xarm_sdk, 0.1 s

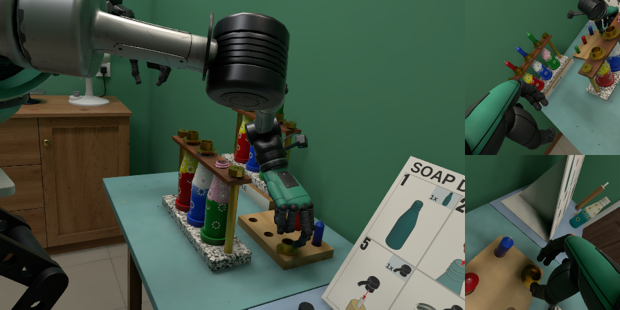R 510 -330 62, 0 -1 -100, -17 -98 1, 38, tips 15 20 124, 24 73 125, 6 74 125, -10 40 66, -22 39 59. L 477 170 306, 1 0 -100, -77 64 -1, 39, tips 15 -20 125, 24 -74 125, 6 -74 125, -10 -41 66, -22 -39 59. Base. Camera -54 -694 435, 68 67 -31, 72 -69 9
right.set_servo_cartesian([509.9, -329.5, 62.1, 179.4, -0.2, -9.9])
right.set_gripper_position(333)
right.move_thumb(14.7, 20.5, 124.3)
right.move_index(23.6, 72.7, 124.9)
right.move_middle(6.0, 73.5, 125.3)
right.move_ring(-10.0, 40.3, 65.8)
right.move_little(-21.7, 39.4, 59.4)
left.set_servo_cartesian([477.1, 169.7, 306.0, -179.5, 0.7, -129.7])
left.set_gripper_position(347)
left.move_thumb(14.9, -19.7, 124.6)
left.move_index(24.0, -74.0, 125.4)
left.move_middle(5.9, -73.8, 125.4)
left.move_ring(-9.8, -40.6, 66.0)
left.move_little(-21.5, -39.5, 59.4)
base.move(0.0, 0.0, 0.0)

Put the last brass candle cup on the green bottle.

right.set_servo_cartesian([509.8, -329.7, 48.5, 179.4, -0.4, -10.0])
right.set_gripper_position(337)
right.move_thumb(14.8, 19.8, 124.3)
right.move_index(23.6, 73.6, 124.8)
right.move_middle(6.0, 73.6, 125.2)
right.move_little(-21.4, 39.4, 59.6)
left.set_servo_cartesian([477.0, 169.8, 306.1, -179.5, 0.7, -129.7])
left.set_gripper_position(346)
left.move_thumb(14.5, -19.2, 124.6)
left.move_index(24.0, -74.1, 125.6)
left.move_middle(5.6, -73.7, 125.4)
left.move_ring(-9.8, -40.6, 66.2)
left.move_little(-21.3, -39.4, 59.1)
